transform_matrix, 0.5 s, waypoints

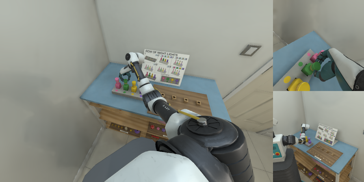R 605 -269 150, 0 0 -100, 62 78 0, 26, tips 14 26 124, 24 67 126, 6 67 125, -10 42 56, -22 42 51. Base. Head -32 49. Camera 61 -45 679, 56 -34 -76, -52 -85 0
matrix: -0.783 0.622 -0.003 0.605 0.622 0.783 -0.002 -0.269 0.001 -0.003 -1.000 0.150; gripper: 0.026; thumb: 0.014 0.026 0.124; index: 0.024 0.067 0.126; middle: 0.006 0.067 0.125; ring: -0.010 0.042 0.056; little: -0.022 0.042 0.051
base: 0.000 0.000 0.000
head: -0.551 0.854

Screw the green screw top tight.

matrix: 0.208 0.978 -0.002 0.604 0.978 -0.208 -0.005 -0.269 -0.006 -0.001 -1.000 0.150; gripper: 0.011; thumb: 0.016 0.044 0.119; index: 0.022 0.055 0.123; middle: 0.006 0.060 0.123; ring: -0.010 0.043 0.056; little: -0.022 0.042 0.050
